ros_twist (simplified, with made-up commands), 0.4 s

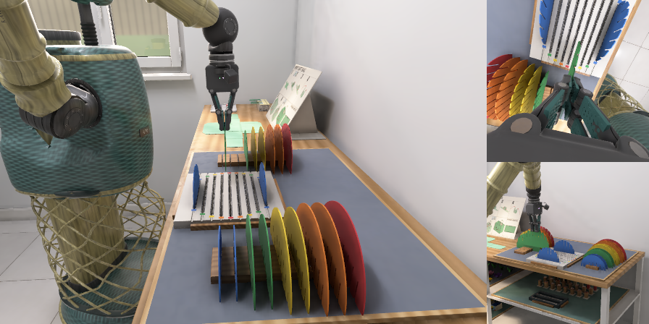R 549 -157 169, 1 -1 -100, -96 -29 -1, 2. Camera 781 -880 364, -22 90 -38, 97 24 -1

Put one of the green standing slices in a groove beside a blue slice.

twist: {linear: {x: -0.016, y: -0.230, z: 0.001}, angular: {x: -0.03, y: -0.02, z: 0.00}}
gripper: {position: 0.000}
